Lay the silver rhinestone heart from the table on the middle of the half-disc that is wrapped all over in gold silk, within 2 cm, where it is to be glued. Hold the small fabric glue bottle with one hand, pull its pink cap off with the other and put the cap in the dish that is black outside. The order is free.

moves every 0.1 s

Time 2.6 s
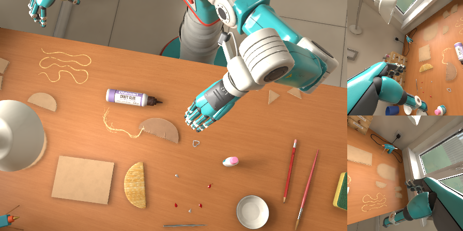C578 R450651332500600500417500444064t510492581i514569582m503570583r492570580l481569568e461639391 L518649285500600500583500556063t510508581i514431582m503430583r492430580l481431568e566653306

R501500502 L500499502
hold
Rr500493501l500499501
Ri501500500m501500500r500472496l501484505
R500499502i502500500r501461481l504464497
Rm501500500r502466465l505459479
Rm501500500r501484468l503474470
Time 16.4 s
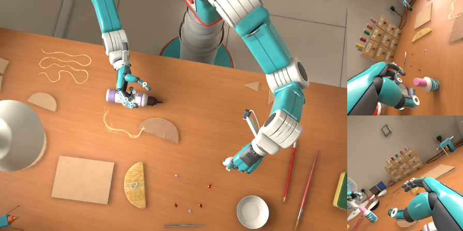C578 R484708306581500441441500419042t510505582i515557583m504557583r494526544l486526539e457705393 L541706266499600500572500570017t510488572i511450573m504471549r494474543l486475539e573702316

hold
L500499501
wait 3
Lt500501502i499498503
Lt500506507i498492508
Lt500514510i499485509
Lt500517507i500485505
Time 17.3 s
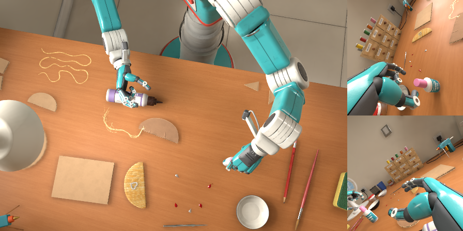C578 R484708306581500441441500419042t510505582i515557583m504557583r494526544l486526539e457706393 L541706266499600500572500570028t510494580i509441581m504471549r494474543l486475539e573702315

Lt499514502i501489501
hold
Lt500503499
hold
L500500502t500494501i500505501
L500504501t500485501i500512501
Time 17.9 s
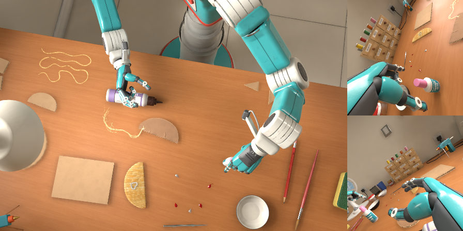C578 R484708306581500441441500419042t510505582i515557583m504557583r494526544l486526539e457706393 L541706266499600500572500570044t510507581i510433583m504471549r494474543l486475539e573702316

L499509501i500511500
L499514501t500489500
L500516502t500493500i500506499
L500515502t500498500i500503500
L500512502i500504500
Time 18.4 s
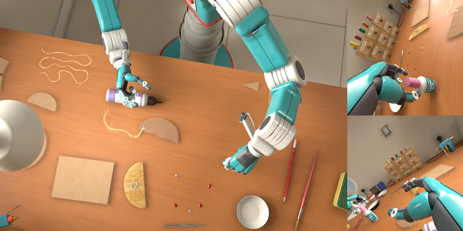C578 R484708306581500441441500419042t510505582i515557583m504557583r494526544l486526539e457706393 L541713266499600500572500570021t510490582i510447583m504471549r494474543l486475539e573705318

L500506501t500502500i500501500
Lt500495499i500506499l500500499
Lt501490498i501510498m500500498r500500498l500500498
Ll501500498
Lt500502501i500496501m500500501r500500501l500500501
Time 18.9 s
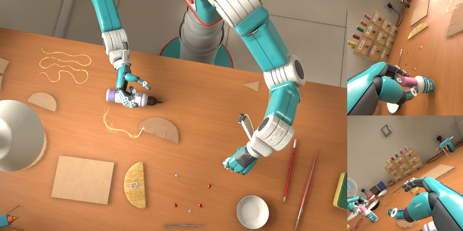C578 R484708306581500441441500419042t510505582i515557583m504557583r494526544l486526539e457706393 L541715266499600500572500570010t511484581i511456581m504471547r494474542l486474538e573706319

Lt499503501i499498501
Lt500497500i500503500m500500501r500500501l500500501
Lt500493499i500508499m500500498r500500498l500500499
Lt500493499l501500498
Lt500494499i500506499m500500498
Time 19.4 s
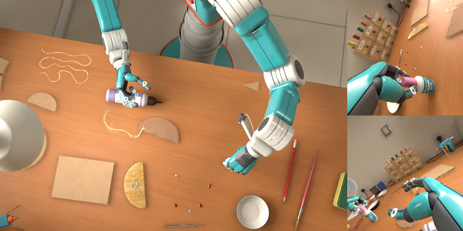C578 R484708306581500441441500419042t510505582i515557583m504557583r494526544l486526539e457706393 L540715266499600500572500570009t510483582i510457582m504471547r494474542l486475538e573706319

Lt500494499i501506499m500500498r500500498l501500498
L501495502500501499500m500500498
R501499501 L501488502t501495499i501504499
R502499501 L499476502499505500500r500499499l500499500
R503499500 L498462502499510500500
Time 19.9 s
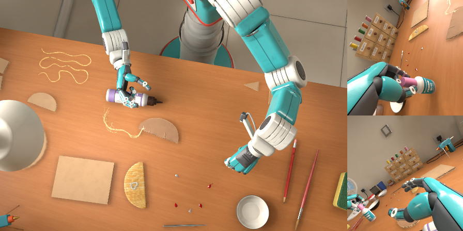C578 R484708306581500441441500419042t510505582i515557583m504557583r494526544l486526539e457706393 L540710266500600500574500567008t510482582i511458582m504471544r494474540l486474536e573703317

R504499499 L490459509500514500500t500496499
R504499499 L475468519500516500500
R504499499 L463481527500516500500
R505499498 L457490532500515500500
R506499497500500499500 L455495533500515501500
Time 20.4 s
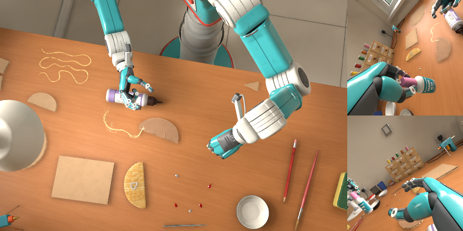C578 R486708304581500441441500419042t510505582i515557583m504557583r494526544l486526539e459707392 L526696276501600499589500545008t510482582i511458582m504471544r494473540l486474536e571695310

R506499498 L454497533500515501500t500494499i500505499
R505499499 L454498533500515501500i500506499
R504499499 L455498533501515501500t501493498i501507498l500500499
R503499500 L461498529501513500500i501508498
R502499500 L472499521500509500500
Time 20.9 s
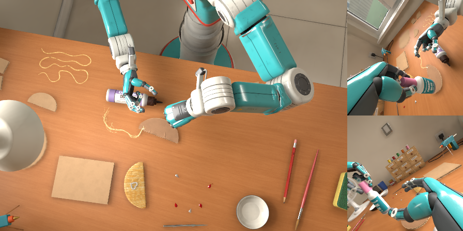C578 R488708303581500441441500419042t510505582i515557583m504557583r494526544l486526539e461708390 L503695292501600500598499520007t510482582i510458583m504471544r494473540l486474536e568683303

R502499501 L484499513500505501500t500493499
L494499507t500494499i501506498
L499499503
hold
hold
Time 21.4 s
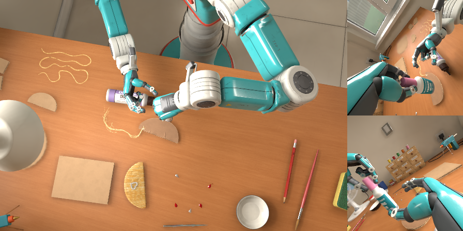C578 R488708302581500441441500419042t510505582i515557583m504557583r494526544l486526539e461708390 L499695295500600500599500516007t510482582i510458582m504471544r494473539l486474536e567677301

Ll500500501
hold
hold
L502500502
hold
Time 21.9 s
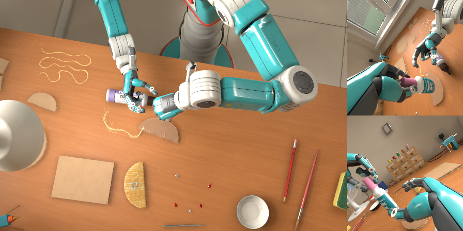C578 R488708302581500441441500419042t510505582i515557583m504557583r494526544l486526539e461708390 L499695295500600500599500516007t510482582i510458582m504471544r494473540l486474536e567677301

hold
hold
R507500497t500502500i500498500m500497500
R513500492t500503500i500499500m500498500r500500499
R519500488t500507500i500497500m500496500r500500498l500500499
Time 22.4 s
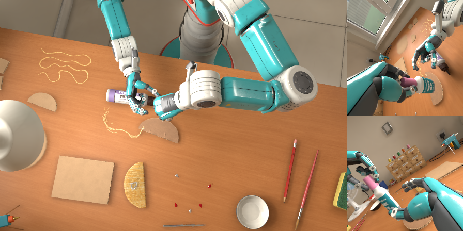C578 R491708300581500441441500419040t510506582i515556583m504555583r494526544l486526539e463709388 L499695295500600500599500516007t510482582i510458582m504471544r494473540l486474536e567678302

R522499486t500501500i500500499m500499500r500500499l501500500
R520499488t500506499i500496499m500496499r500500499
R515499492t500498500i500499500m500501500r500500501l500500501
R508499496m500501500
hold
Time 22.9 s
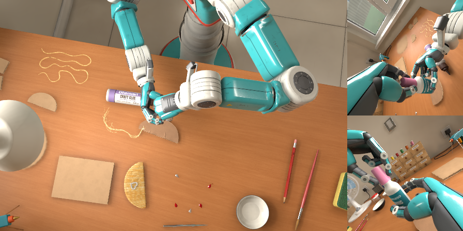C578 R499708294581500441441500419035t510509582i515554583m504553583r494526543l486526539e471711382 L499695295500600500599500516007t510482582i510458582m504471544r494473540l486474536e567677301

hold
hold
hold
Rt500504500i500495500m500495500
hold
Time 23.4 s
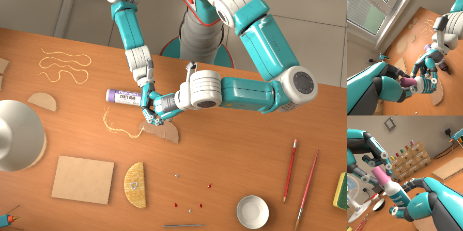C578 R499708294581500441441500419035t510508582i515553583m504553583r494526544l486526539e471711382 L499695295500600500599500516007t510482582i510458582m504471544r494473540l486474536e567677301

Rt500505500i500495500m500495500
Rt500505500i500495500m500495500
Rt500505500i500495500m500495500
Rt500505500i500495500m500495500
Rt500506500i500494500m500495500
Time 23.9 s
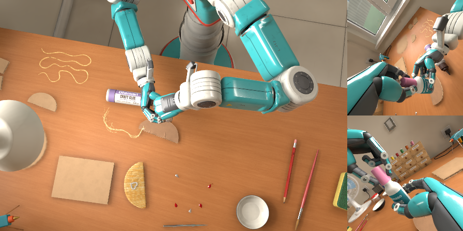C578 R499708294581500441441500419020t510515583i515545583m504545583r494526544l486526539e471711382 L499695295500600500599500516007t510482582i510458582m504471544r494473540l486474536e567677301

Rt500501500i500494500
Rt500504499i500498499m500498499
Rt500511497i499497498m500497498r500500499l500500499
Rt501518495i499495498m500495498r500500498l501500498
Rt501517495i499493498m500493498
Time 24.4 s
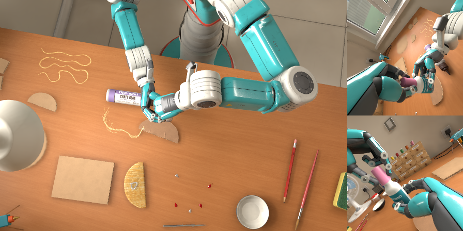C578 R499708294581500441441500419017t510517582i515543583m504544583r494526543l486526539e471711382 L499695295500600500599500516007t510482582i510458582m504471544r494473540l486474536e567677301

Ri499492498m499492497r500500498
Rr500500498l500500498
hold
Rr500500498
hold
Rt502519493i499490497m500491496r500500498l500500499 Lt501492498i501507498m500500501
Rt504528486i498485494m500486493 Lt501486496i502512496m500500499l500500499
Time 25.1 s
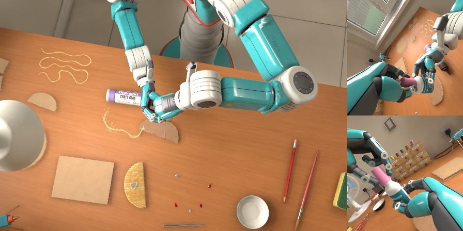C578 R499708294581500441441500419017t510517582i515543583m504543583r494526539l486526536e471711382 L499695295500600500599500516007t510482582i510458582m504471544r494473540l486474536e567677301

Rt505532483i498483493m499484492r500501499l500501499 L501498502t501484495i502515495r500499499
Rm499483492 L501495502i502515494m500500498r500500498
Ri498482493r500501499l500501499 L501492502l500499499
L501490501m500499499r500500498
L501489502t502482493i503518492m500499499l500499499
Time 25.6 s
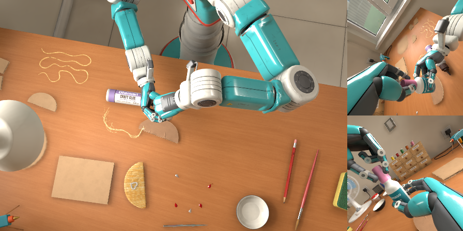C578 R499708294581500441441500419015t512517582i516543583m502541582r494527538l486527534e471711381 L499693295500600500599500516000t510477581i511463581m504471543r494473538l486473535e567676301

Rt502533482m502486493r499501499 L501492502t502482492i503517492
Lt501492497i501506498m500500499r499499500l500500499
Lt500502502i498495503m500501507r500501507l501502505
R501499502 Lt501501502i499497503
Rt500533482i497482492 Lt500500502
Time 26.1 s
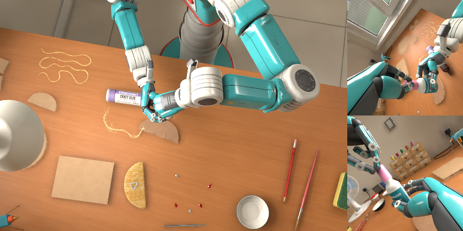C578 R499709294581500441441500419015t513517582i516543583m501541582r493528537l486527534e471711382 L499691295500600500599500516000t510474581i511465582m504472547r494473542l486474538e566674301

Rt499528486i497485494m503488494 Lt500515501i499486501r500500501l500500501
Rt498525489i498487495m503490495 Lt500517500i499478499
Rt498522491i500488496m502491496 Li499483499
Rt499520492i500489496m499491496 Li499493499
Rt502519493i499490496 Lr500500501
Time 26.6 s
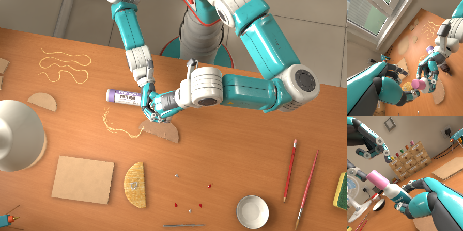C578 R499708294581500441441500419016t505518582i515542583m506544583r493528537l486527534e471711382 L499691295500600500599500516021t510490582i510446582m504471549r494473543l486474539e566674301

Rt505517495i499492497
Rt507517495 L500497502
Rt508517495i499493498 L500493502
Rm498491497 L501492501
Rt505517495
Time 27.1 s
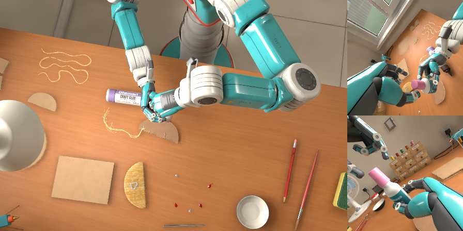C578 R499708294581500441441500419016t510517582i515542583m505543583r493528537l486527534e471711382 L499689295500600500599500516022t510491582i509447582m504471549r494473544l486474539e566673301

Rm499493497
Rt501517495
hold
Lt500496500i500504500
L500502501501501500500t501494500i501506500r500500499
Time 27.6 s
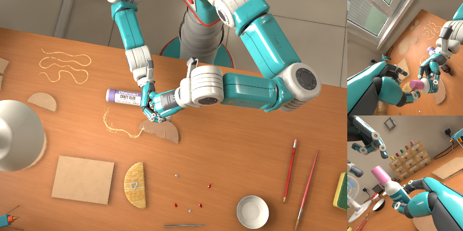C578 R499708294581500441441500419017t510517582i515543583m504543583r493528537l486527534e471711382 L499689295500600500599500516021t510491582i509448582m504471549r494473544l486474539e566673301

L500505499502501500500t500496500i500503500
L501508499502501499500t500495500i501504500
L501511500t500501500i500500501
L501511501t500501500r500500501
L501510502i500499500
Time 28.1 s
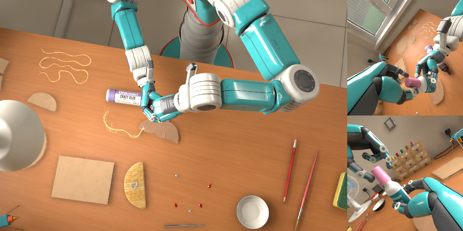C578 R499708294581500441441500419017t510517582i515543583m504543583r493528537l486527534e471711382 L499694294501600502599499514015t510487582i510452583m504471549r494473543l486474539e566675301

hold
hold
hold
Lt500495500i500504500
hold
Lt500495500i500504500
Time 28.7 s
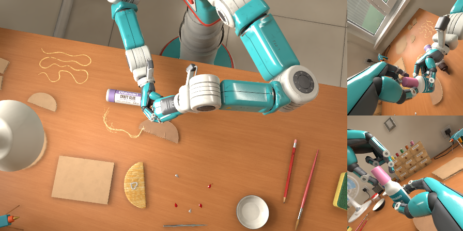C578 R499709294581500441441500419017t510517582i515543583m504543583r493528537l486527534e471711382 L499695294501600502599499514011t510484582i510454583m504471549r494473544l486474539e567676301

Lt500495500i500505500
hold
Lt500501500
Lt500495498i500505498r500500499
Lt501491497i501507497m500500498r500500498l500500499
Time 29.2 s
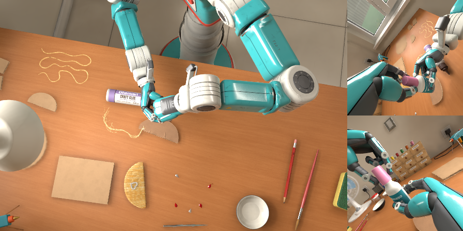C578 R499709294581500441441500419017t510517582i515543583m504543583r493528537l486527534e471711382 L499695294501600502599499514008t510483582i510458583m504471549r494473544l486474539e567676301

Lt501490497i501506498l500500498
Lt500490498i501507498m500500498r500500498
Li501508498m500500498r500500498
Li501509498m500500498l501500498
Lm500500498r500500498
Lt501491497i502510497m500500498
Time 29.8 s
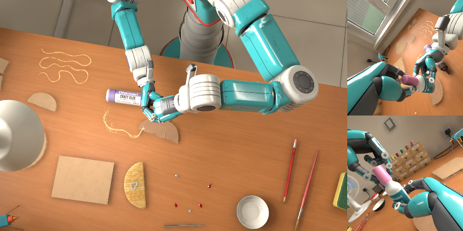C578 R499709294581500441441500419017t510517582i515543583m504543583r493528537l486527534e471711382 L499695294501600502599499514006t510481582i510458583m504471545r494473540l486474536e567676301

Rt502524490i499488495m499489495 Lt502485494i503515494m500500498r500500498l500499499
Rt504532483i498483493m499485493 Lt503477490i504522489m500500498
Rt504533482m499485492 L501498502t503477489i504523488m500500498
Ri497483493m500484492 L501494502t502476489r499499499l500499499
L500490502i504524487m500499499
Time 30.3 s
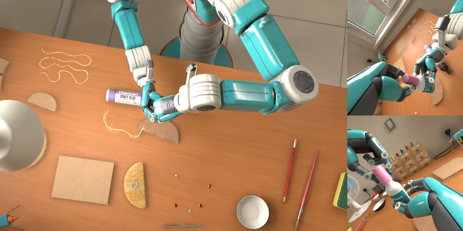C578 R499708294581499441441500419015t510517582i516542583m501542582r493528537l486527534e471711382 L499695294501600502599499514004t510479582i510459582m504471542r494473538l486473535e567676301

L500488502t503474486i505526485
R501501502500500500500 L501490501t504471483i506528482r500499499
Lt504477485i504520486
Lt507483489i503514490
Rt509532482m495483491 Lt502512508i497484511m500501507r500501506l500502505
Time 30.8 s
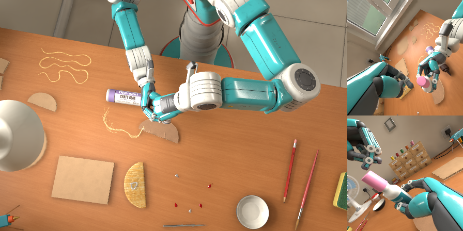C578 R499709294581499441441500419014t506518582i517541583m508544583r493528537l486527534e471711382 L499691294501600502599499514000t508460573i514481571m504470542r493472537l486473534e566673301

Li497484511
Li497488508r500501505
Rt510529486i496486494m496485493 L501499502501499501500t501521504i497484505l500500502
Rt509525489i497488495m497487494 L501499502502497501500t501525503i497474503
Rt508523491i498489496m498488495 L501498501503493502500
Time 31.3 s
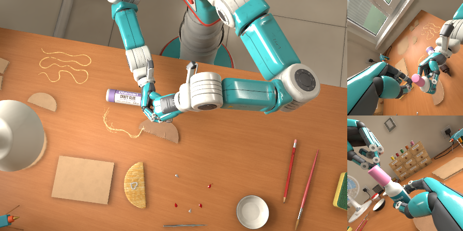C578 R499709294581499441441500419016t511517582i515542583m504543583r493528537l486527534e471711382 L499691294500600504599500516002t506479581i510462583m504471549r493473543l486475539e566674301

Rt505521492i499489496m500490495 L501497501505489503500t504513501i500484500
Rt501520493m499491496 L501497501507486505500t503505500i501491499
Rt499519494i498489496m500493497 L502497501508484505500
Rt498518494i499489496m500494498 L502496501509483505500i499500500
Rt497518494i499490496 L501496501508483505500i499502501e503504502
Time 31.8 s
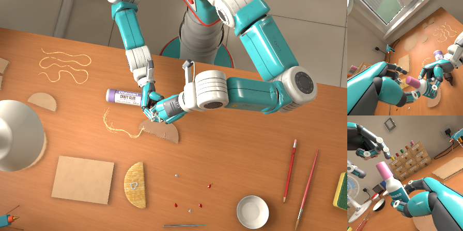C578 R499709294581499441441500419016t514517583i515543583m504542583r493528537l486527534e471711382 L499690294490598515591503541023t510491582i510444582m504471549r493473543l486474539e567679302

Ri499491497 L501497501508484505500i500503501
Rt499517494 L502497501508484505500
Rt500517495 L502497501508484505500
L503497502508484504500
Rt500517495 L503498502507486504500
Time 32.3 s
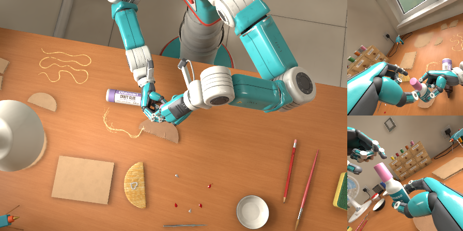C578 R499709294581499441441500419016t512517582i515543583m504542583r493528537l486527534e471711382 L499688294475594525575502566022t510491582i510447583m504471549r493473543l486474539e568682303

Rt499517495 L503499501506489503500
L502499501504493502500
hold
hold
L498503503499500497500t500498500i500502500
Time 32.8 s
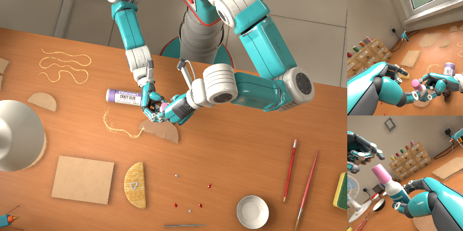C578 R499709294581499441441500419016t510516583i515542583m504543583r493528537l486527534e471711382 L500688294469591527567500575022t510491582i510447583m504471549r493473543l486474539e568684303

L496508504498500494500t500494500i500506499
L497513503498500495500t500499500i500501500
L499517502498500497500t499500500i499500500
L501519502t500501500i500498500
L501516502
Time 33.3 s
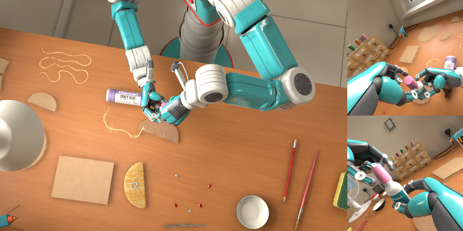C578 R499709294581499441441500419016t510516583i515542583m504543583r493528537l486527534e471711382 L499696294476594525566498575019t510489582i510449583m504471549r493473543l486474539e568685303

Rt501517495i500492498 L501509501
L501503501
hold
hold
hold
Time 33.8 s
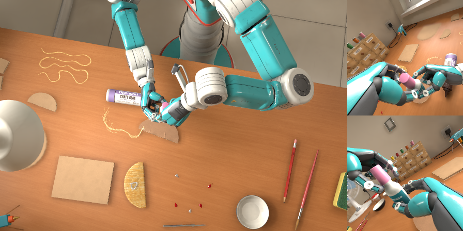C578 R499709294581499441441500419016t510516583i516542583m504543583r493528537l486527534e471711382 L499698294476594525567498575019t510489582i510449583m504471549r493473543l486474539e569687304

Lt500495500i500504500
hold
Li500504500
Lt500496500i500504500
Lt500501500i500504500
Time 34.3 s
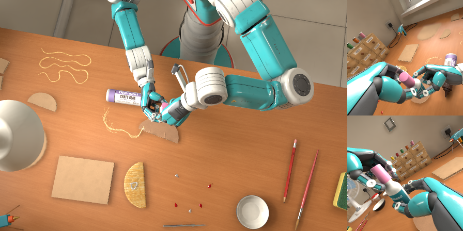C578 R499709294581499441441500419016t510517583i516542583m504543583r493528537l486527534e471711382 L499698294476594525567498575012t510484582i510454583m504471549r493473543l486474539e569687304

Li500504500
Li500504500
Li500504500
Li500504500
Li500504500
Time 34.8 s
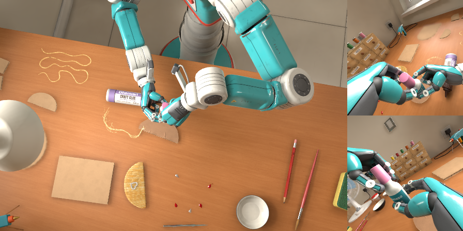C578 R499709294581499441441500419016t510517583i516542583m504543583r493528537l486527534e471711382 L499698294476594525567498575011t510486582i510460583m504471549r493473543l486474539e569687304

Li501505500
Rt502517495i498492497m500492496 Li501505500
Lt500498500
Lt501489498i501508497l500500499
Lt502481495i503514492m500500498r500500498l501500498
